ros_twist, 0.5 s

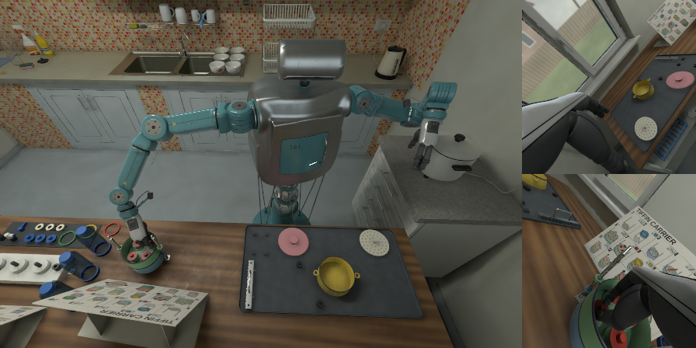R 244 -685 106, 0 5 -100, 99 10 1, 2, tips 15 34 124, 16 58 125, 7 45 63. L 319 340 401, 0 0 -100, -88 48 0, 96, tips 15 12 123, 21 -106 124, 4 -106 125. Base. Camera 779 -350 991, -65 17 -74, 25 97 0

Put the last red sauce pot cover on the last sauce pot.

right_twist: {linear: {x: 0.000, y: 0.000, z: 0.000}, angular: {x: 0.00, y: 0.00, z: 0.00}}
right_gripper: {position: 0.006}
right_thumb: {thumb_x: -0.002, thumb_y: -0.019, thumb_z: 0.005}
right_index: {index_x: -0.002, index_y: 0.021, index_z: 0.005}
right_middle: {middle_x: 0.000, middle_y: 0.000, middle_z: 0.000}
left_twist: {linear: {x: 0.000, y: 0.000, z: 0.000}, angular: {x: 0.00, y: 0.00, z: 0.00}}
left_gripper: {position: 0.096}
left_thumb: {thumb_x: 0.000, thumb_y: 0.000, thumb_z: 0.000}
left_index: {index_x: 0.000, index_y: 0.000, index_z: 0.000}
left_middle: {middle_x: 0.000, middle_y: 0.000, middle_z: 0.000}
cmd_vel: {linear: {x: 0.000, y: 0.000}, angular: {z: 0.000}}
